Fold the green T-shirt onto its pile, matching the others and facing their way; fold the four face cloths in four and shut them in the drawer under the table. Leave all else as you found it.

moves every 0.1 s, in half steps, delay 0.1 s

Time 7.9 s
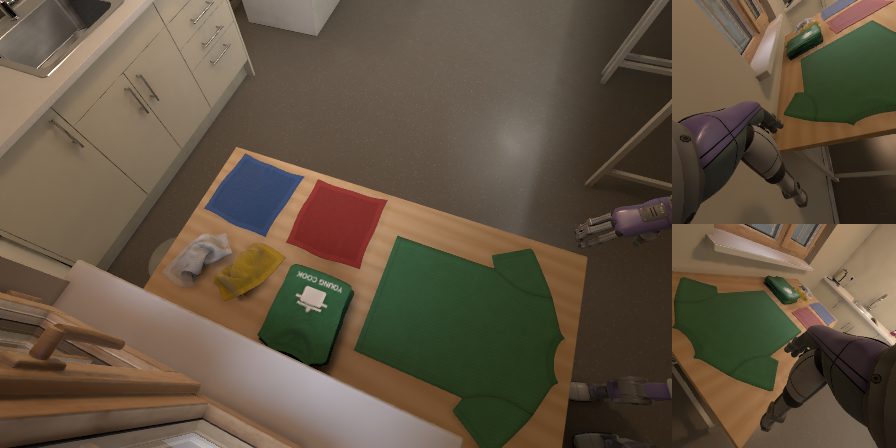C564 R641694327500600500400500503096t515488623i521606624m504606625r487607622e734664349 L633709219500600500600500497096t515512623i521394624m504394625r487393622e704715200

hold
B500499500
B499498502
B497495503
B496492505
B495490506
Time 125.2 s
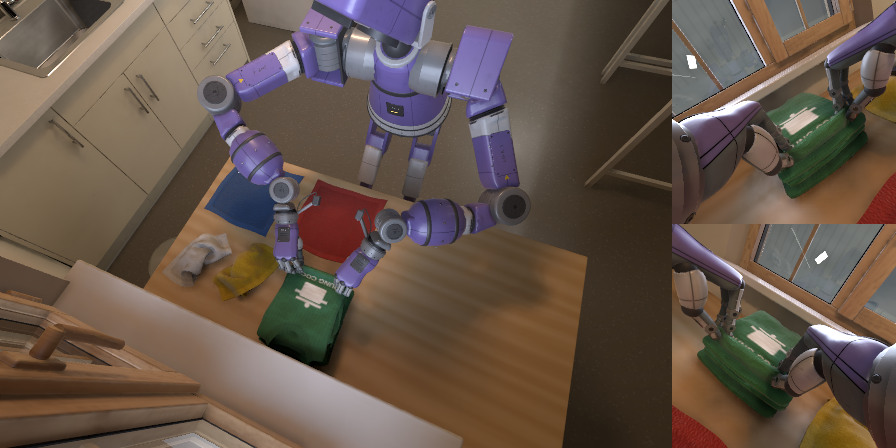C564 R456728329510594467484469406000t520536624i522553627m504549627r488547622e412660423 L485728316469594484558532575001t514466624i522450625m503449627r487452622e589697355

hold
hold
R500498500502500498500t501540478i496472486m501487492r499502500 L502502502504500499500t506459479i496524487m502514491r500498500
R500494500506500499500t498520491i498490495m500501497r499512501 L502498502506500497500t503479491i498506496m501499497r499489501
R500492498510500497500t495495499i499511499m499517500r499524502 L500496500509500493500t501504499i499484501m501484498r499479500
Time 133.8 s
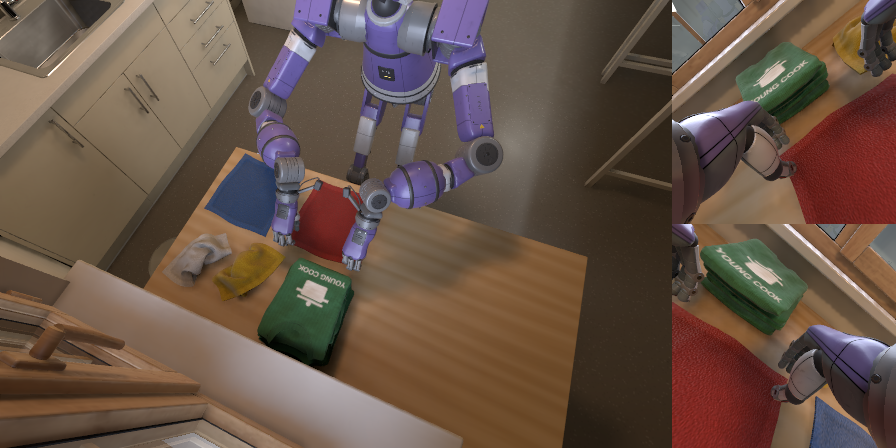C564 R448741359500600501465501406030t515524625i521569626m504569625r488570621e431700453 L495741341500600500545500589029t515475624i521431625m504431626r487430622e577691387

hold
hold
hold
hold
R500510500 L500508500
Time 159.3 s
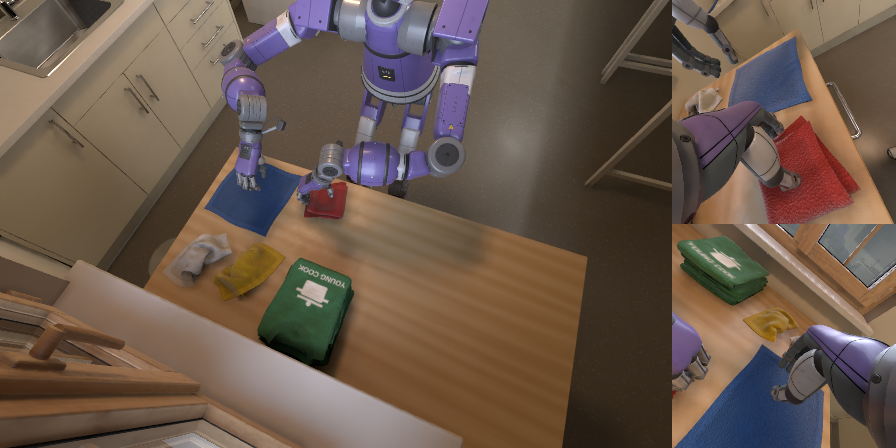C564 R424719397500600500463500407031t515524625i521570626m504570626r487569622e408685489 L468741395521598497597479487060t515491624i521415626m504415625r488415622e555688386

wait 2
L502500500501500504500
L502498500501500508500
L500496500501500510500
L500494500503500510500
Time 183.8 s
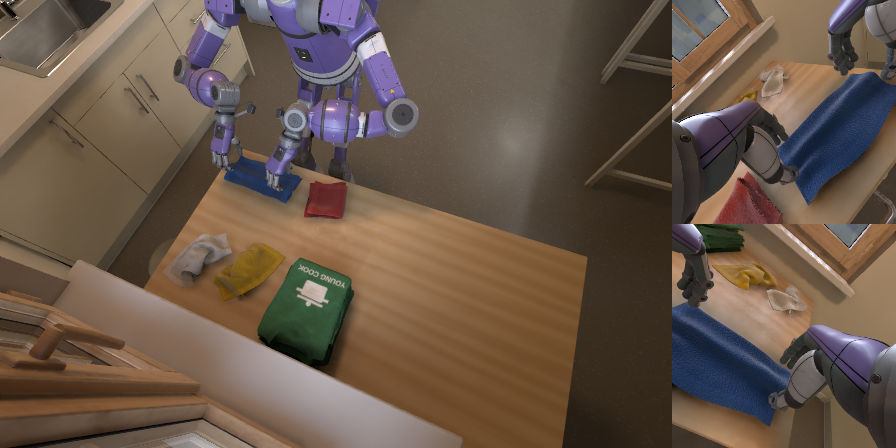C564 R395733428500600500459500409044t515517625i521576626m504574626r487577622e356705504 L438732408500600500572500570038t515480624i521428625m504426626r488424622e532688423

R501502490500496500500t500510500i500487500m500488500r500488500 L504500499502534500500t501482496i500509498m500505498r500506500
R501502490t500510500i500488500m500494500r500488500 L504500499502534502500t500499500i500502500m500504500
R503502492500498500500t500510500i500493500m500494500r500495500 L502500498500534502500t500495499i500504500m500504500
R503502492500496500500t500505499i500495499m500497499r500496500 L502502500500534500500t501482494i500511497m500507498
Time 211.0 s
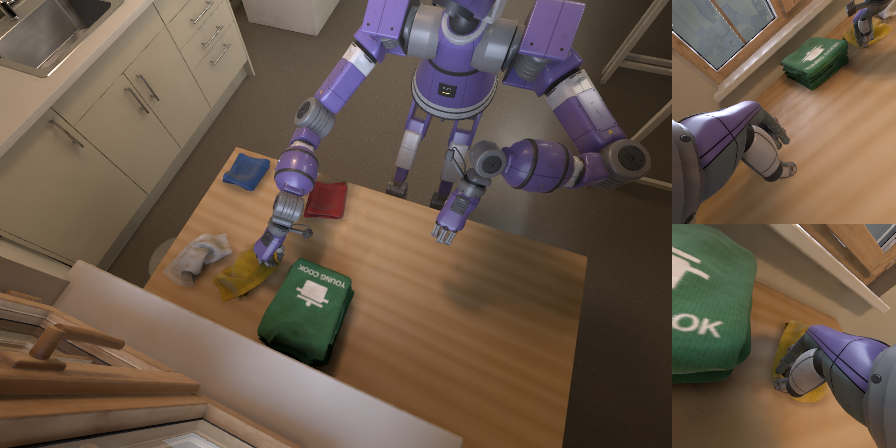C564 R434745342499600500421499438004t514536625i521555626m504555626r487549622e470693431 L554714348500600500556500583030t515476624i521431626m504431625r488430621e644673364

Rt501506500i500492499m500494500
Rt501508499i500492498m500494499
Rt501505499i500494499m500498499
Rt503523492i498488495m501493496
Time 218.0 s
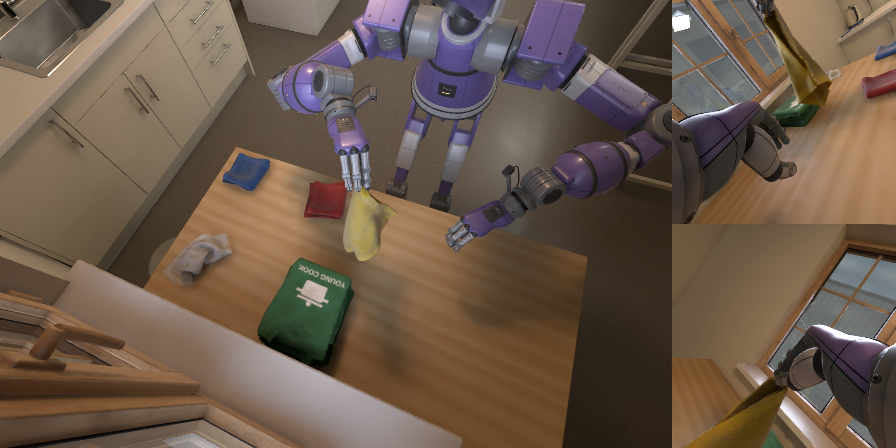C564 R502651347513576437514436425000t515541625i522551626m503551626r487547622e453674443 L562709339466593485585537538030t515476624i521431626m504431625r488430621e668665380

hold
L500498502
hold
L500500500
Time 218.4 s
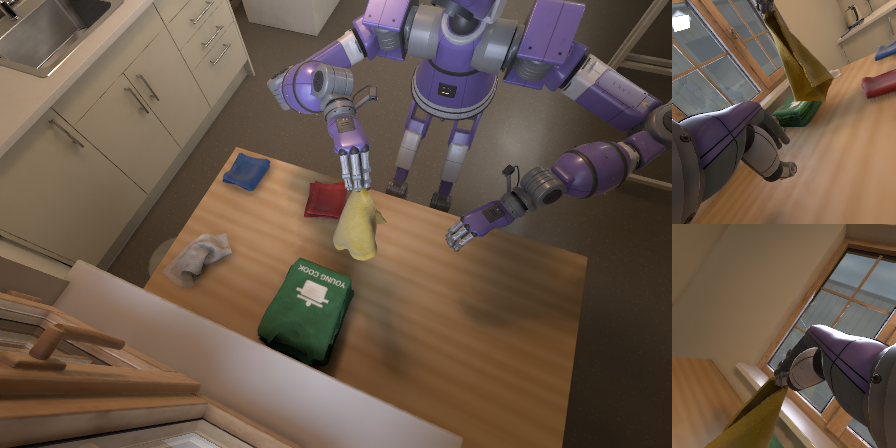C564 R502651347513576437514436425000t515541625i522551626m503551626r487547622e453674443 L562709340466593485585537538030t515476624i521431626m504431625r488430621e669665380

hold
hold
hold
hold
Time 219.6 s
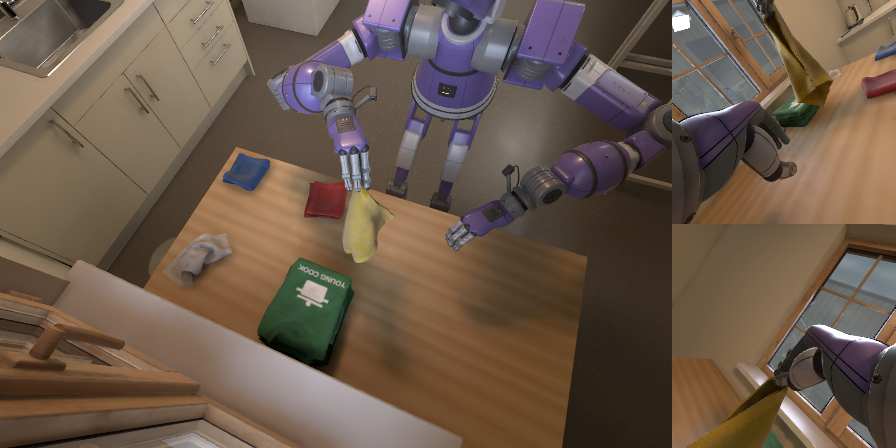C564 R502651347513576437514436425000t515541625i522551626m503551626r487547622e453674443 L562709339466593485585537538030t515476624i521431626m504431625r488430621e668665380

hold
hold
hold
hold
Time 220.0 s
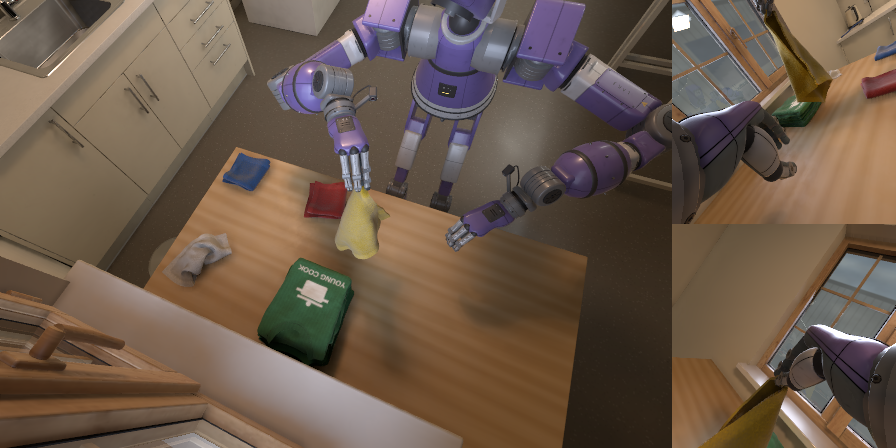C564 R502651347513576437514436425000t515541625i522551626m503551626r487547622e453674443 L562709339466593485585537538030t515476624i521431626m504431625r488430621e668665380

hold
hold
hold
hold
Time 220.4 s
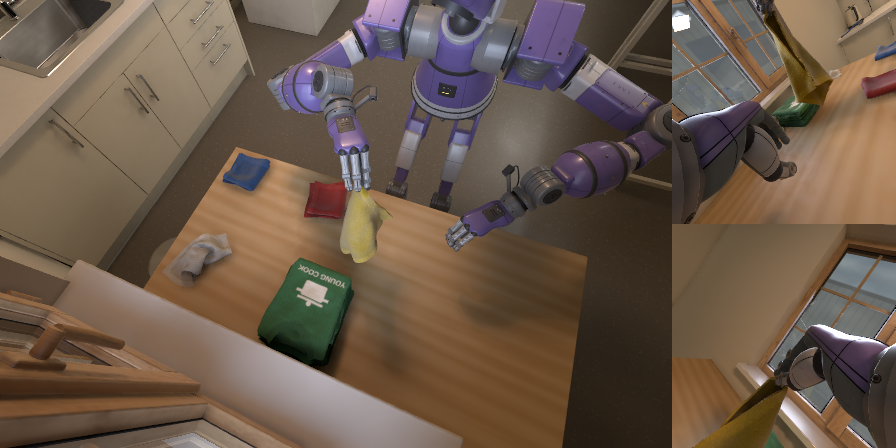C564 R502651347513576437514436425000t515541625i522551626m503551626r487547622e453674443 L562709339466593485585537538030t515476624i521431626m504431625r488430621e668665380

hold
hold
hold
hold
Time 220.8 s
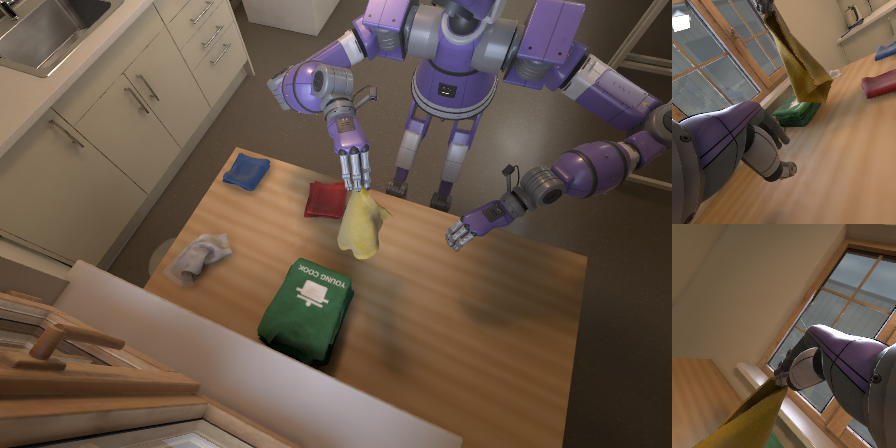C564 R502651347513576437514436425000t515541625i522551626m503551626r487547622e453674443 L562709339466593485585537538030t515476624i521431626m504431625r488430621e668665380

hold
hold
hold
hold
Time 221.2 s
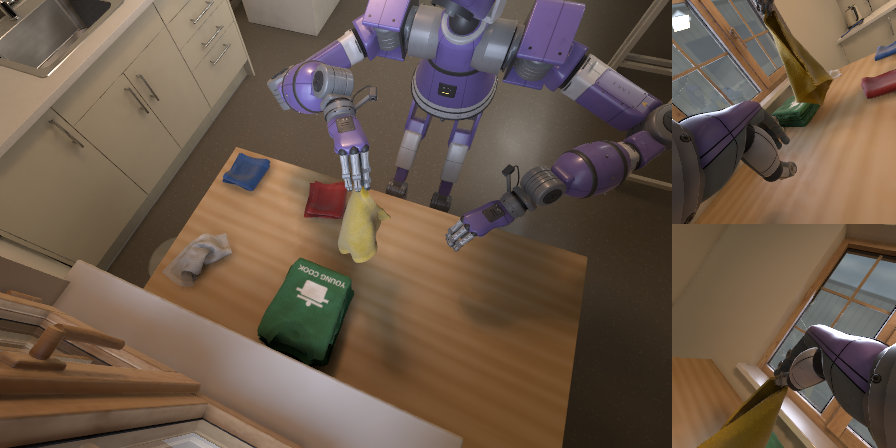C564 R502651347513576437514436425000t515541625i522551626m503551626r487547622e453674443 L562709339466593485585537538030t515476624i521431626m504431625r488430621e668665380

hold
hold
hold
hold
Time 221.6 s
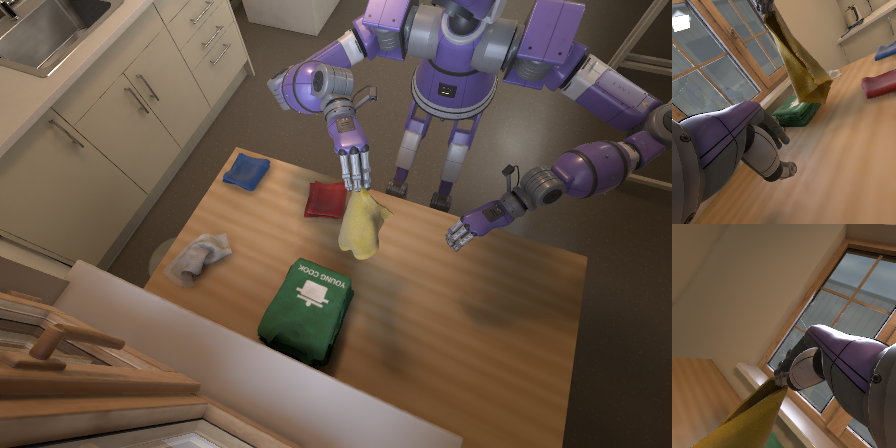C564 R502651347513576437514436425000t515541625i522551626m503551626r487547622e453674443 L562709339466593485585537538030t515476624i521431626m504431625r488430621e668665380

hold
hold
hold
hold
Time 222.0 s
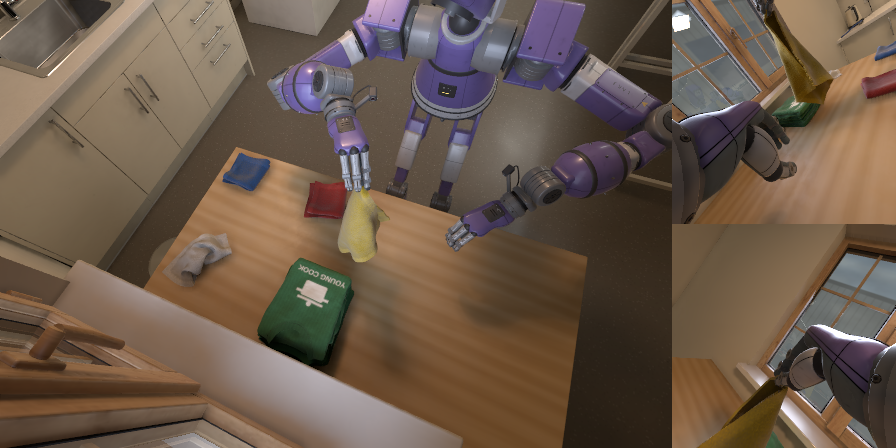C564 R502651347513576437514436425000t515541625i522551626m503551626r487547622e453674443 L562709339466593485585537538030t515476624i521431626m504431625r488430621e668665380

hold
hold
hold
hold
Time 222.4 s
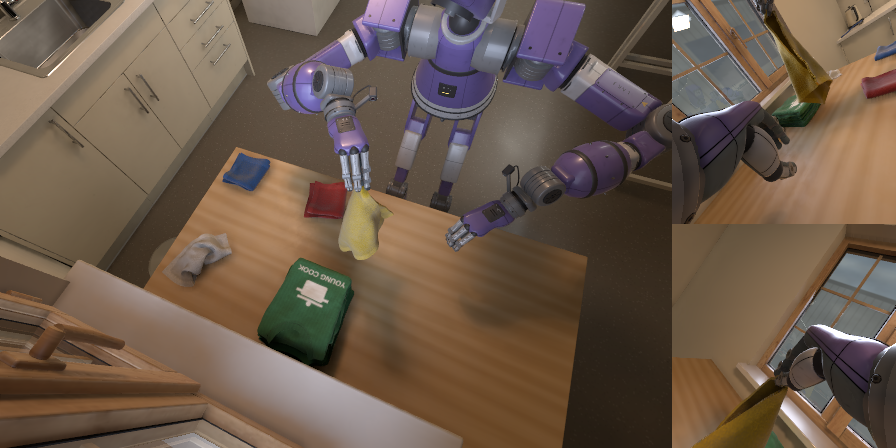C564 R502651347513576437514436425000t515541625i522551626m503551626r487547622e453674443 L562709339466593485585537538030t515476624i521431626m504431625r488430621e668665380

hold
hold
hold
hold
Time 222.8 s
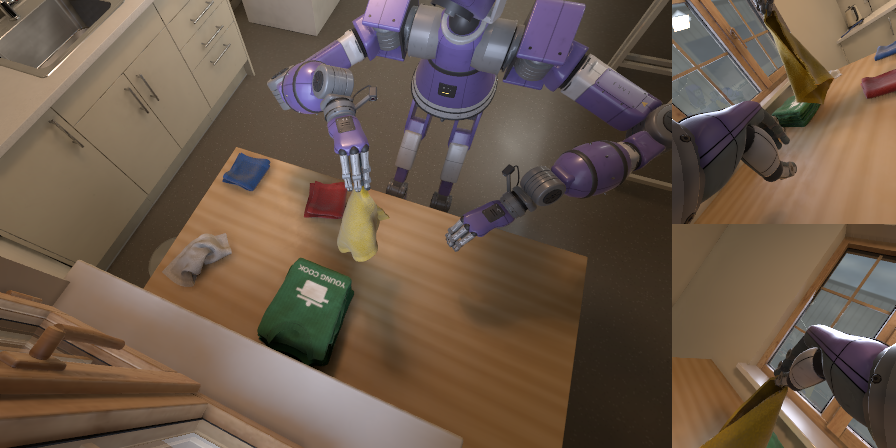C564 R502651347513576437514436425000t515541625i522551626m503551626r487547622e453674443 L562709339466593485585537538030t515476624i521431626m504431625r488430621e668665380

hold
hold
hold
hold
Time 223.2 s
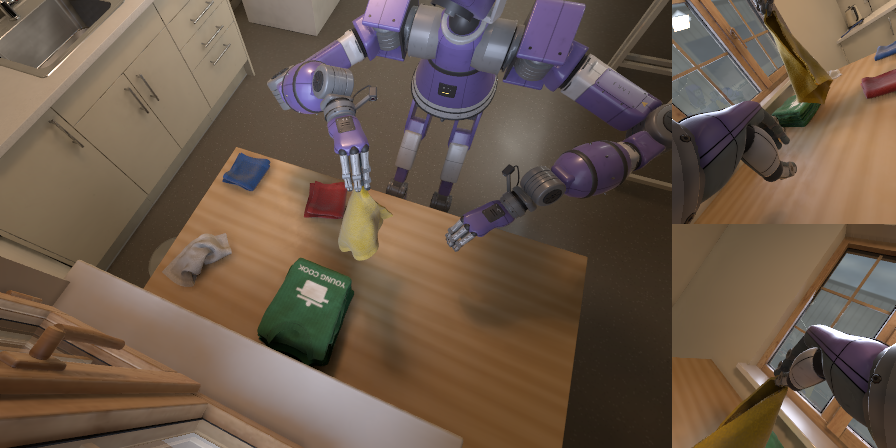C564 R502651347513576437514436425000t515541625i522551626m503551626r487547622e453674443 L562709339466593485585537538030t515476624i521431626m504431625r488430621e668665380

hold
hold
hold
hold
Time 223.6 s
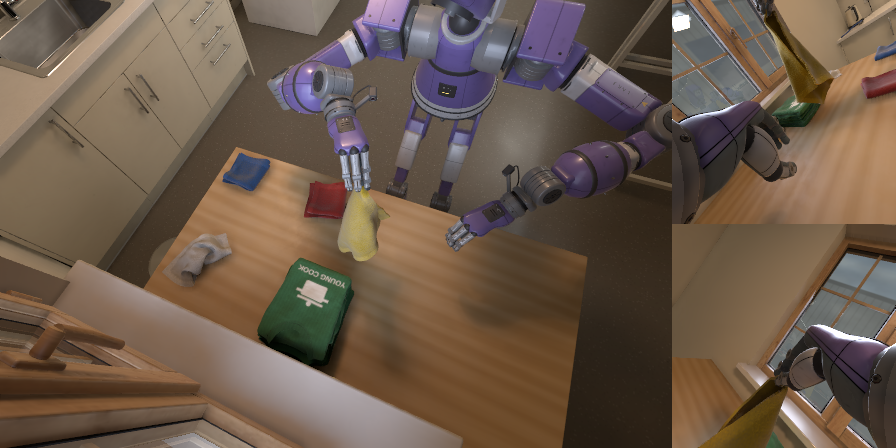C564 R502651347513576437514436425000t515541625i522551626m503551626r487547622e453674443 L562709339466593485585537538030t515476624i521431626m504431625r488430621e668665380

hold
hold
hold
hold
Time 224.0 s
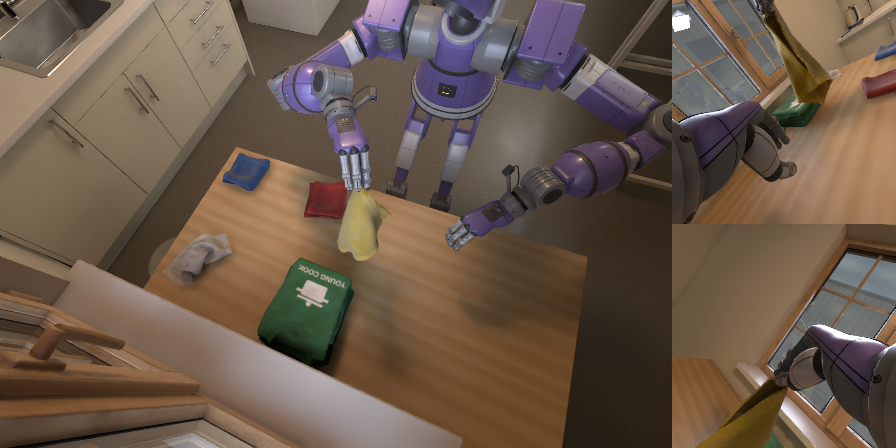C564 R502651347513576437514436425000t515541625i522551626m503551626r487547622e453674443 L562709339466593485585537538030t515476624i521431626m504431625r488430621e668665380

hold
hold
hold
hold
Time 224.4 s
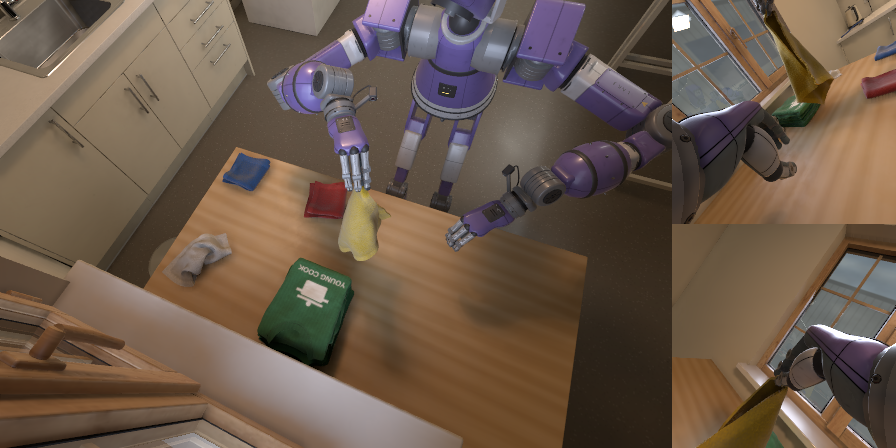C564 R502651347513576437514436425000t515541625i522551626m503551626r487547622e453674443 L562709339466593485585537538030t515476624i521431626m504431625r488430621e668665380

hold
hold
hold
hold
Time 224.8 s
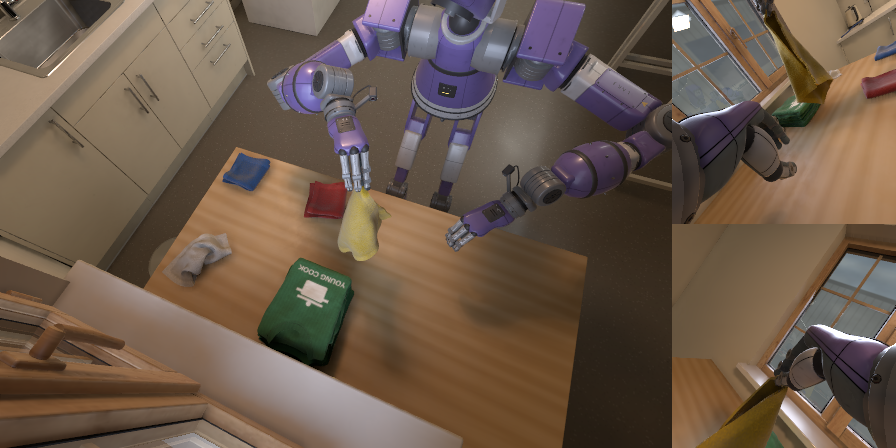C564 R502651347513576437515436425000t515541625i522551626m503551626r487547622e453674443 L562709339466593485585537538030t515476624i521431626m504431625r488430621e668665380

hold
hold
hold
hold
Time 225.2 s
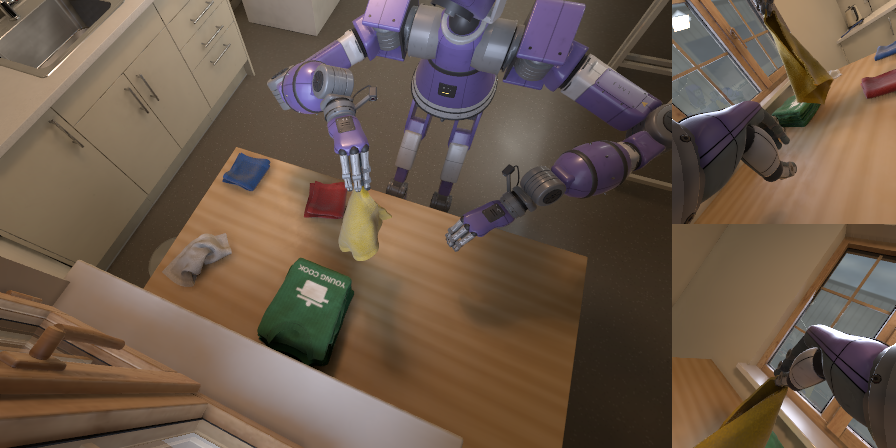C564 R502651347513576437515436425000t515541625i522551626m503551626r487547622e453674443 L562709339466593485585537538030t515476624i521431626m504431625r488430621e668665380

hold
hold
hold
hold
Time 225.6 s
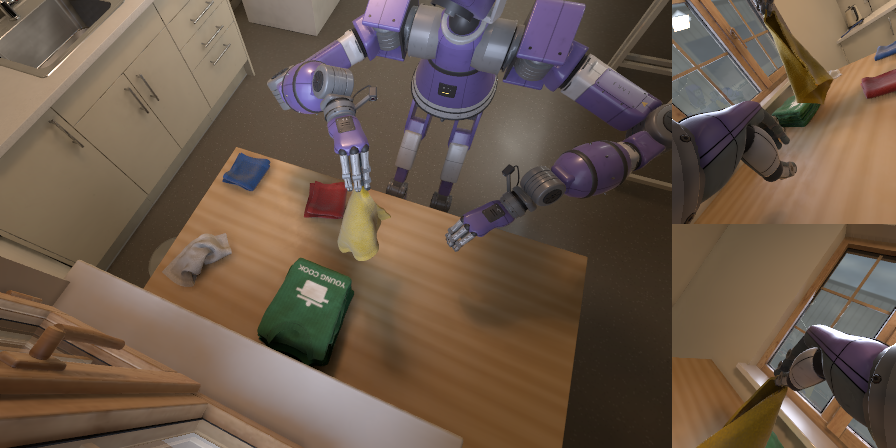C564 R502651347513576437515436425000t515541625i522551626m503551626r487547622e453674443 L562709339466593485585537538030t515476624i521431626m504431625r488430621e668665380

hold
hold
hold
hold
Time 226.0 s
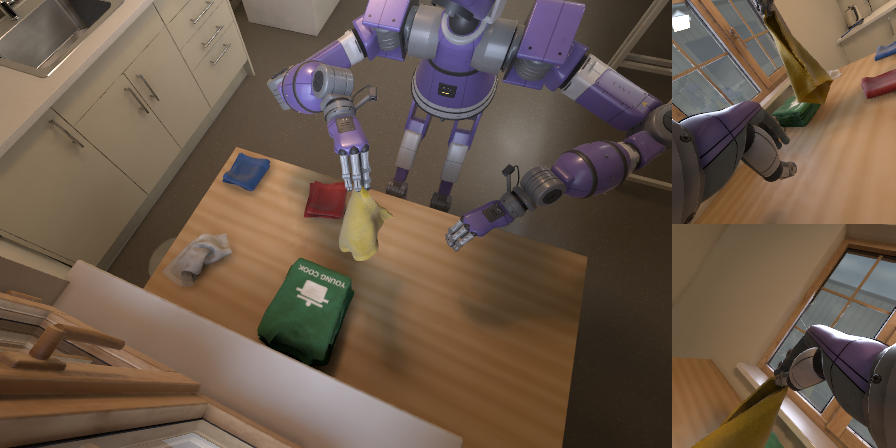C564 R502651347513576437515436425000t515541625i522551626m503551626r487547622e453674443 L562709339466593485585537538030t515476624i521431626m504431625r488430621e668665380

hold
hold
hold
hold
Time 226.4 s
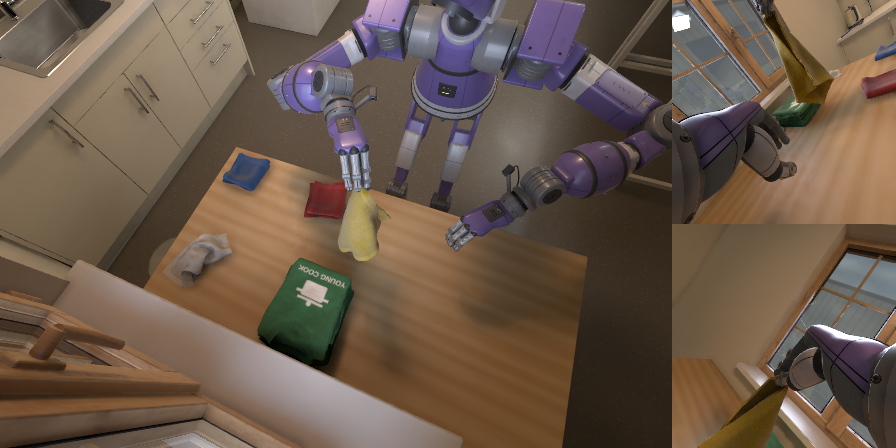C564 R502651347513576437515436425000t515541625i522551626m503551626r487547622e453674443 L562709339466593485585537538030t515476624i521431626m504431625r488430621e668665380

hold
hold
hold
L498498502502498502500m500499500
L493494505510492503500t500505500i500495500m500495500r500495500
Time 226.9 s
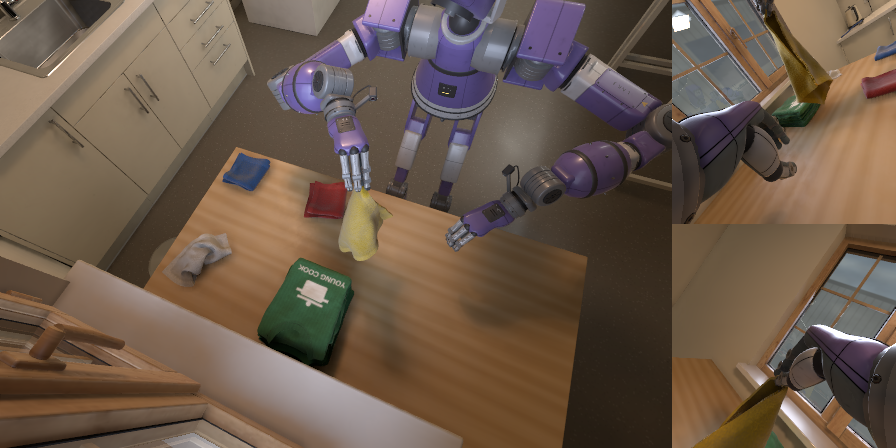C564 R502651347513576437515436425000t515541625i522551626m503551626r487547622e453674443 L562709339466593485585537538030t515476624i521431626m504431625r488430621e669665380

L486488510517486506500m500495500
L482484512521484507500
L482484512523482507500
L482484512523482507500
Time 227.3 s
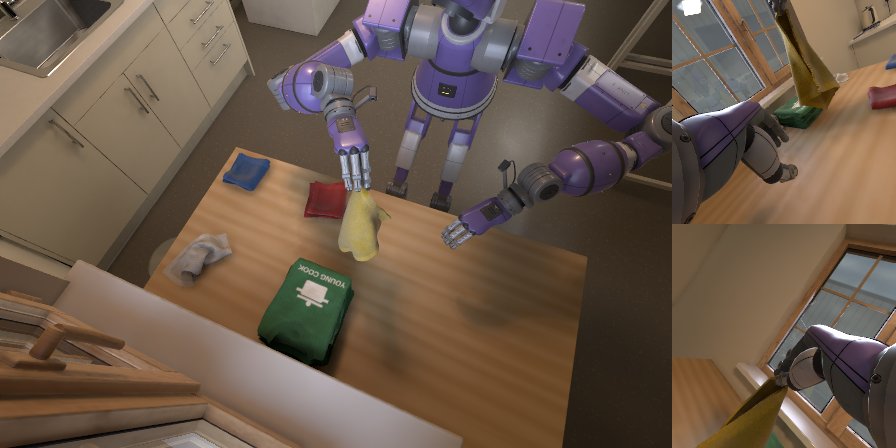C564 R502651347513576437515436425000t515541625i522551626m503551626r487547622e453674443 L559706342463593493578535551039t515480624i521426626m504426625r488425621e667666379

L482486514523482507500
L482486512523482507500
L482486512523484507500
L484486512521484507500
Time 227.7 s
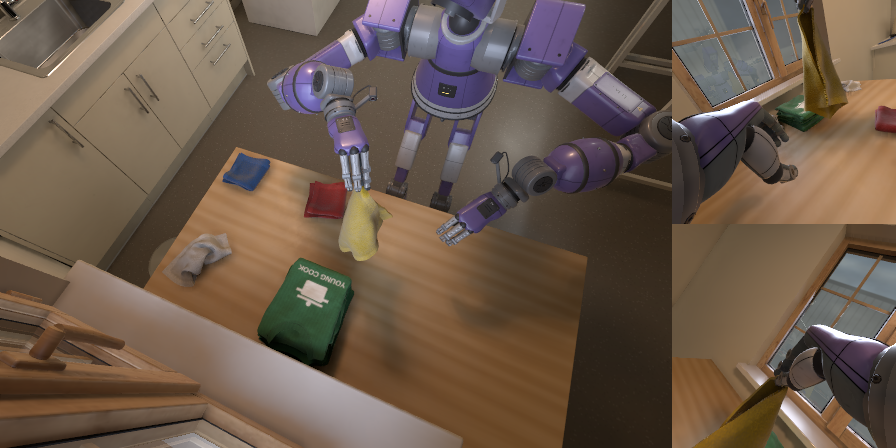C564 R502651347513576437515436425000t515541625i522551626m503551626r487547622e453674443 L555703345458591503569530566039t515481624i521426626m504426625r488425621e665668378

L484486512521482507500
L482486514523482507500e488498488
L482486514523482509500e487500490
L478488511518482513500
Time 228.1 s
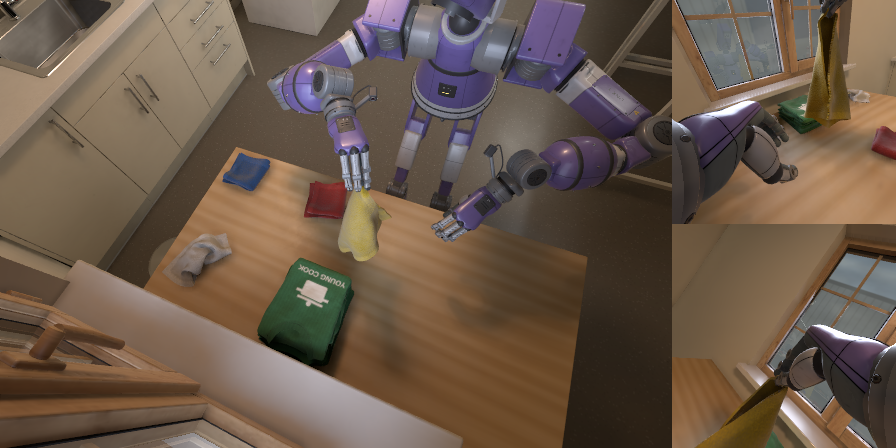C564 R502651347513576437515436425000t515541625i522551626m503551626r487547622e453674443 L550700348452586513557520580039t515481624i521426626m504426625r488425621e662669375

L475494509516480516500
L473494506515478520500
L471492506515478522500
L473494506513478520500
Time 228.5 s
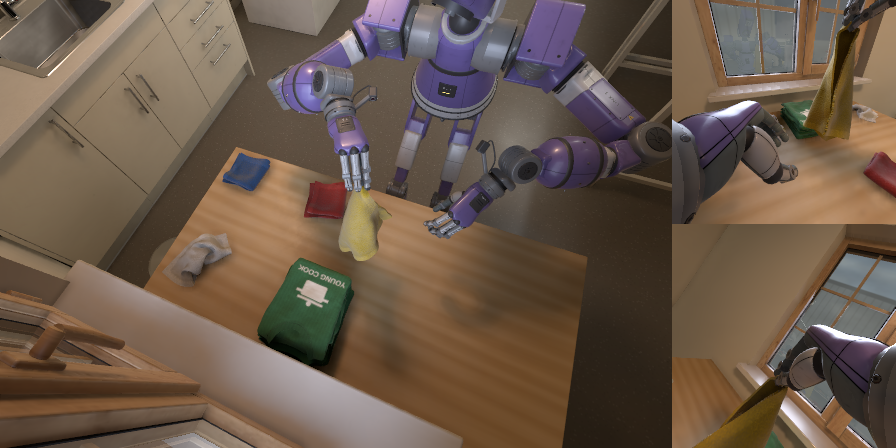C564 R502651347513576437515436425000t515541625i522551626m503551626r487547622e453674443 L544697350438577515542516590040t515481624i521426626m504426625r488425621e659674374

L471496508514478518500
L471496508514478518500
L471494508515478520500
L473494508515478520500
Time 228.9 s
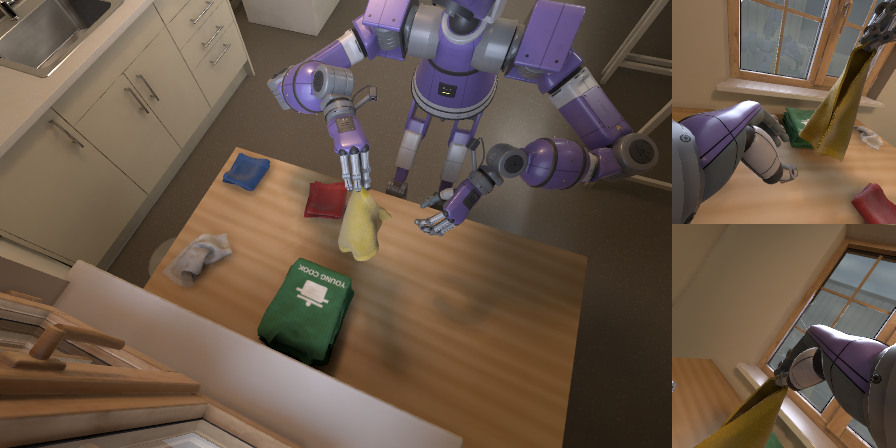C564 R502651347513576437514436425000t515541625i522551626m503551626r487547622e453674443 L538696351426566511524511596040t515481624i521426626m504426625r488425621e653683373

L473496508513478520500
L471494508513478520500e460542500
L471496508514480518500e458540500
L469504506509486511500e460534500
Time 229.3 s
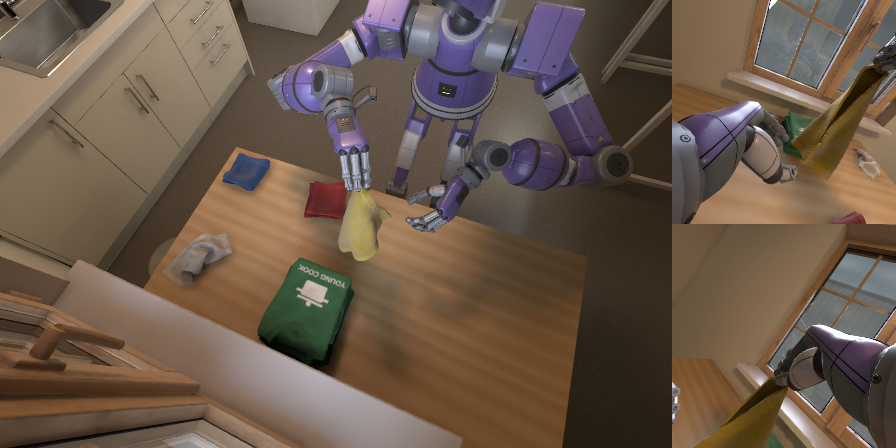C564 R502651347512576437515436425000t515541625i522551626m503551626r487547622e453674443 L531694353415553505507502600040t515481624i521426626m504426625r488425621e645692374

L469512502e466526499
L469518502e470520498
L473518502
L484508502
